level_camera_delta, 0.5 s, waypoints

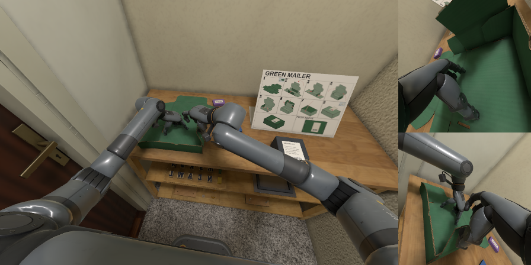R -21 463 428, -20 95 23, -65 -30 70, 28, tips 17 16 108, 27 77 109, 6 44 75, -13 40 66. L -124 601 526, -1 100 1, -90 0 -45, 70, tips 17 12 121, 29 -106 124, 6 -44 75, -13 -41 67. Base. Head 8 50. Camera 616, 0 76 64, 100 0 0

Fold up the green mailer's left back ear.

R505475498493503494501t500500500i501500500m500500500r500500500 L498519499499500499485t501495501i500497498m500500500r500500500 B500500500 E501500
